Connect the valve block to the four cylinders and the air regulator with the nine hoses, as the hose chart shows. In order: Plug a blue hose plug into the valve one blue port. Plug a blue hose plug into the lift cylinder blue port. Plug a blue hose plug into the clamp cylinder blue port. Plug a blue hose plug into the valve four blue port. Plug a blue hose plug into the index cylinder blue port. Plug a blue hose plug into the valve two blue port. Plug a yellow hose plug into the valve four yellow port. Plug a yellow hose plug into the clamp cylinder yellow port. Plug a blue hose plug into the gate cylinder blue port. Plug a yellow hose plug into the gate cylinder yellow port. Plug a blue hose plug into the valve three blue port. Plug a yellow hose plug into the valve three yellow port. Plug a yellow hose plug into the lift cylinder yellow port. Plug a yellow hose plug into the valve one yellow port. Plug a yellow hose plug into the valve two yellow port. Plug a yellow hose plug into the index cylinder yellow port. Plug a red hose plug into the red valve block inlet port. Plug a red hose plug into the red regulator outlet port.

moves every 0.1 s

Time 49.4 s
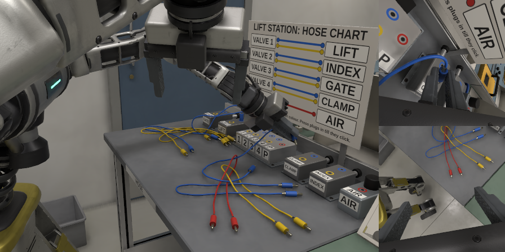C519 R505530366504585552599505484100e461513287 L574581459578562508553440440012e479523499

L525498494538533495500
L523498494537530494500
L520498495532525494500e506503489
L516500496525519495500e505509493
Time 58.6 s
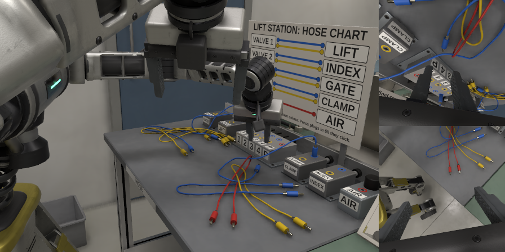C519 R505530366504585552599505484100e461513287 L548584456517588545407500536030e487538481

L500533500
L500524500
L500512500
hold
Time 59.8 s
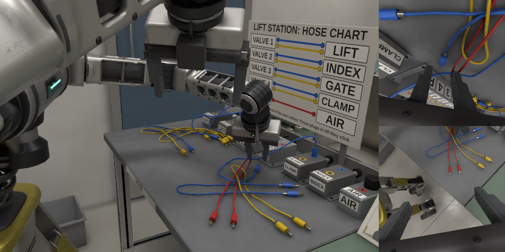C519 R505530366504585552599505484100e461513287 L548595456517587546407500536030e487544481

hold
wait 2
L500501500
L500503500
L500509500
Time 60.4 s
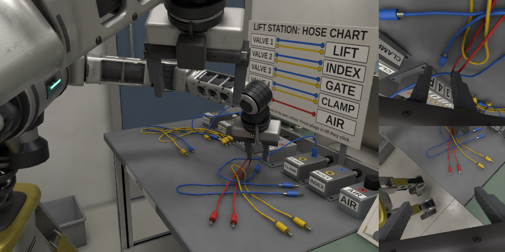C519 R505530366504585552599505484100e461513287 L548595456517587546407500536030e487544481

L501516500
L500520500
L500520500
L501514501
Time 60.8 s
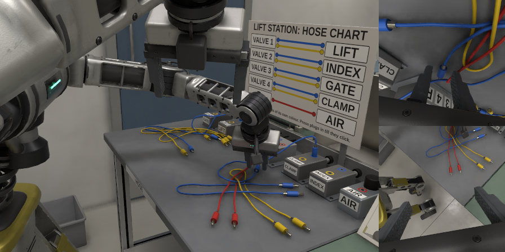C519 R505530366504585552599505484100e461513287 L548603456517587546407500536030e486548480

L501508503
L502503506
L503502509
L502502508
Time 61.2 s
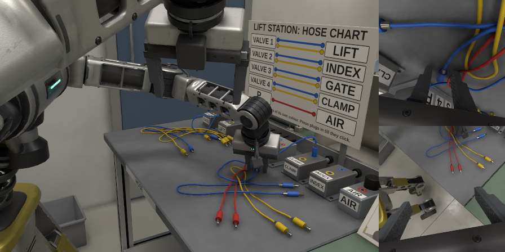C519 R505530366504585552599505484100e461513287 L549605458517587546407500536030e486549481

L501503505
hold
hold
hold
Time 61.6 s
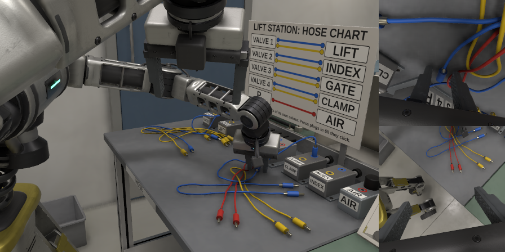C519 R505530366504585552599505484100e461513287 L549605459517587545407500536030e486549481

L501502502500500500470
hold
hold
L500501500
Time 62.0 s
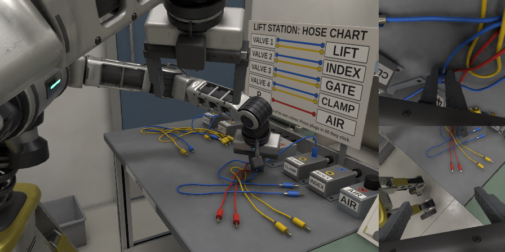C519 R505530366504585552599505484100e461513287 L550605459517587545407500536012e486549481

hold
hold
L500497500
L500491500
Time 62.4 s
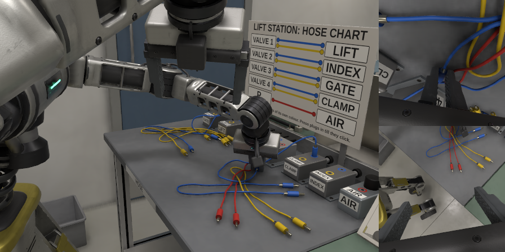C519 R505530366504585552599505484100e461513287 L549605459517587545407500536012e486549481

L500485500
L500482500e501488503
L500484500
L500488500
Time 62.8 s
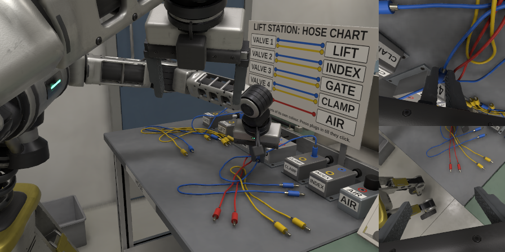C519 R505530366504585552599505484100e461513287 L549598459517587545407500536012e486545482

L500494500
hold
hold
hold
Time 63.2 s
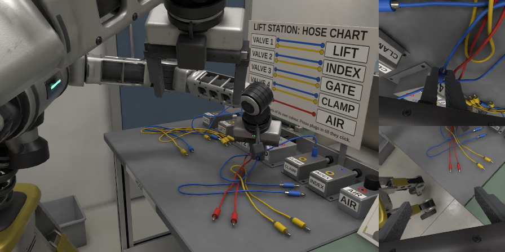C519 R505530366504585552599505484100e461513287 L549597459517587545407500536012e486544482

hold
hold
L500492500
L500484500
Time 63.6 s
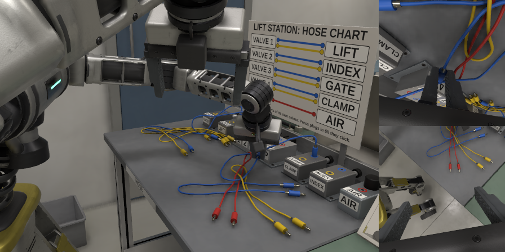C519 R505530366504585552599505484100e461513287 L550595459518587545407500536012e486544483

L500475500
L500471500500501501500
L501472501501504502500
L501479501502508503500
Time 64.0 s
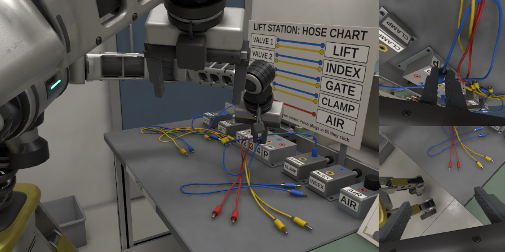C519 R505530366504585552599505484100e461513287 L550583459518587545408498540012e487539483

L502488503504516505500
L504495505507524507500e498492507
L507499509511533510500e497490510
L509499511514540513500
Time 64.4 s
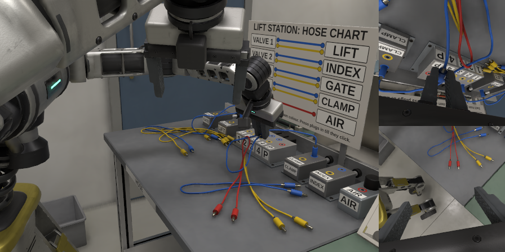C519 R505530366504585552599505484100e461513287 L552581462526584547432481571012e486535486

L510499513516544516500
L510499513518546517500
L511499514521546517500
L511499514523545517500e495488510
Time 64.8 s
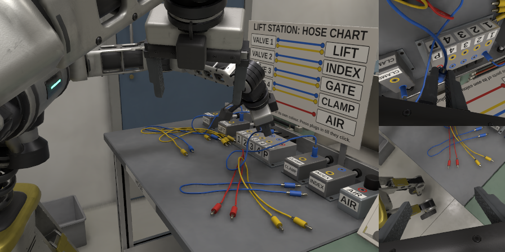C519 R505530366504585552599505484100e461513287 L557581468538578549497448585012e484532491

L511499514524544517500e495488510
L511498514525543517500e495488509
L511499515527541518500
L510499514529541518500
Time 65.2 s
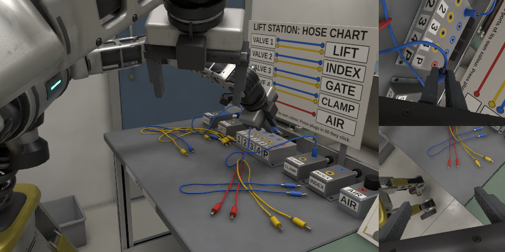C519 R505530366504585552599505484100e461513287 L561580474550571550556430543012e482527494

L510498514531540517500
L510498514532539517500
L511498514533537518500e497489503
L511498514535535518500e497487501
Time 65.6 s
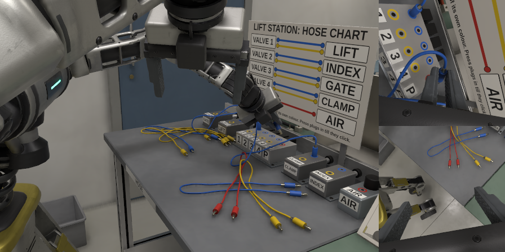C519 R505530366504585552599505484100e461513287 L566580480562561550578445471012e480523497

L510498513535533517500e498489500
L509498512533531515500e497495504
L508499511529525513500e496499506
L507500509524519510500e498504505
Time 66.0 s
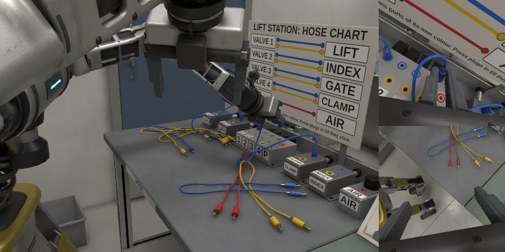C519 R505530366504585552599505484100e461513287 L570579485570552549563485424012e479520498

L505502506516512507500e498506505
L503505504509507504500e499508504
L501507502505504502500
L500508500
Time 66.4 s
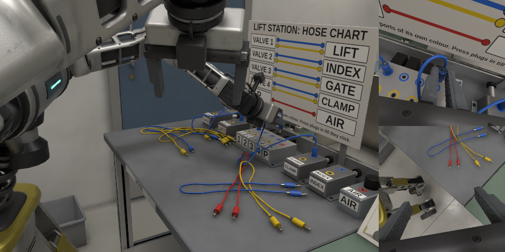C519 R505530366504585552599505484100e461513287 L571581487572550548556499417012e479523500

L500507499
L500507500
L500506500
L500504500
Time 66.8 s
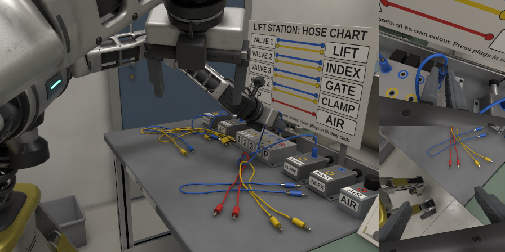C519 R505530366504585552599505484100e461513287 L571584486572550548556499417012e479525499

L500502500
hold
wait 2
L500501500
L500502501
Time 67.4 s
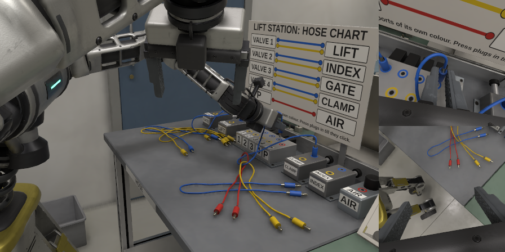C519 R505530366504585552599505484100e461513287 L571584486572550548556499417012e479525499

L500504501
L500505501
L500506501
L499506500
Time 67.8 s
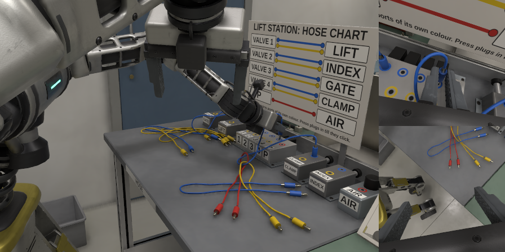C519 R505530366504585552599505484100e461513287 L571586487572550548556499417012e479526499

L499506500
L500507500
L500507500
L500509500500500501500
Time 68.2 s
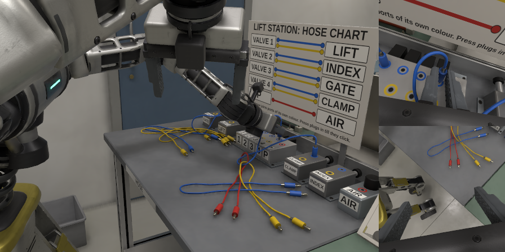C519 R505530366504585552599505484100e461513287 L570588487572549548556499417012e480527499

L500510500
L500510500499500502500
L499511499
L499513499
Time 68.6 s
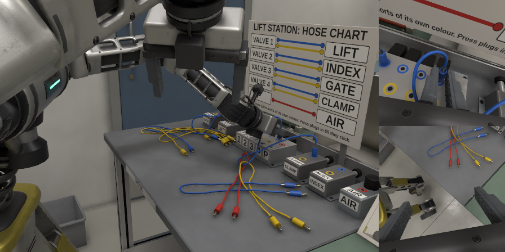C519 R505530366504585552599505484100e461513287 L571589487572549549556499417012e480528498

L499515499498500503500
L499517499
L498519499498501504500
L498520498498501505500
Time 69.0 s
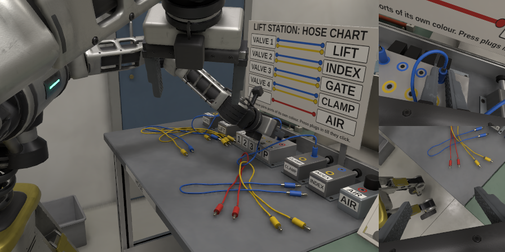C519 R505530366504585552599505484100e461513287 L570590487572549549556499417012e480529498

L498519498
L498521498497501505500
L498523498
L498524498
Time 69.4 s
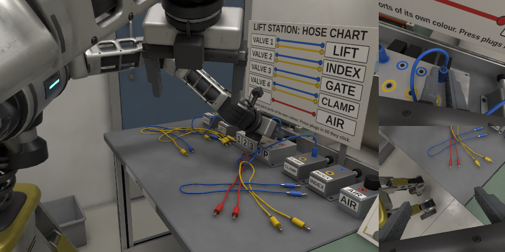C519 R504530366504585552599505484100e461513287 L570591487572549549556499417013e480530498

L502502501500500500500
hold
hold
hold
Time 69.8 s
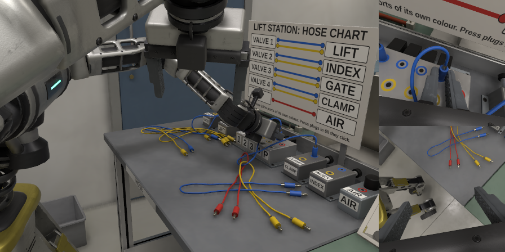C519 R505530366504585552599505484100e461513287 L570592487572550549556500417012e480530498

hold
hold
L500500500500500500500
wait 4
L500500500500500500510
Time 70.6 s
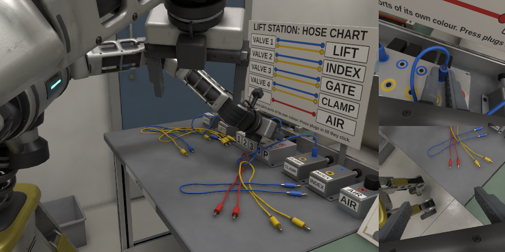C519 R505530366504585552599505484100e461513287 L570592487572550549556500417012e480530498

L500500500500500500509
hold
hold
L498499499
L495495496
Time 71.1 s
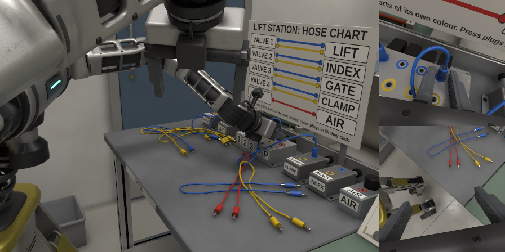C519 R505530366504585552599505484100e461513287 L570592487572550549556500417021e480530498

L490488492
L484481489
L479474487
L479467485
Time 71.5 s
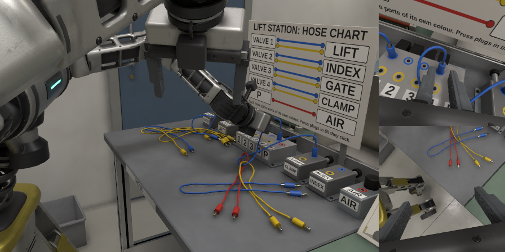C519 R505530366504585552599505484100e461513287 L564584482572550549556499417021e478525501

L483466487499499499500
L489472490496498499500
L496482490488495497500
L500493486479491493500e499500501
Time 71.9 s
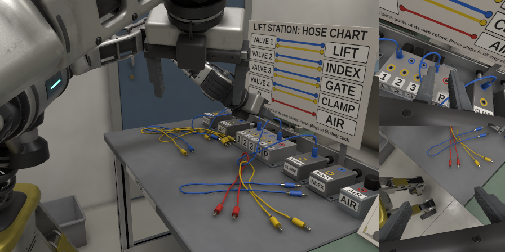C519 R505530366504585552599505484100e461513287 L559572477572552547559491420021e475519503

L502500481470485491509
L502502476463481490500
R500500500 L502502474459477490500
L503502473458475491500
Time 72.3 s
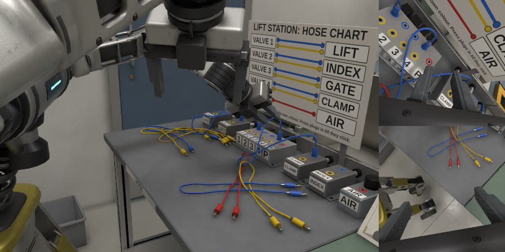C519 R505530366504585552599505484100e461513287 L559573468569563536572448454030e477524503

L503502472458474492500e505514496
L502503473458472494500e505513495
L502502472459470496500e506512492
L502502472460469499500
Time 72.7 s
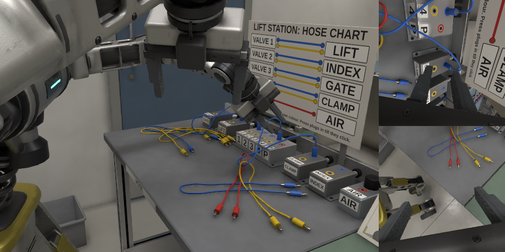C519 R505530366504585552599505484100e461513287 L560574456563575520571434524030e479529500

L502501472461468500500
L502502472462467502500
L502502473464467504500
L502502475467468506500
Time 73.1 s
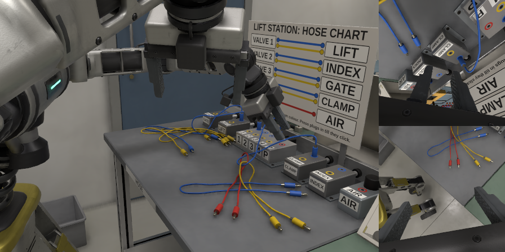C519 R505530366504585552599505484100e461513287 L561574444555584504545467583030e482536494

L501508479472472506500
L500519484480479505500e503513492
L500530490488487503500e500514497
L501536495
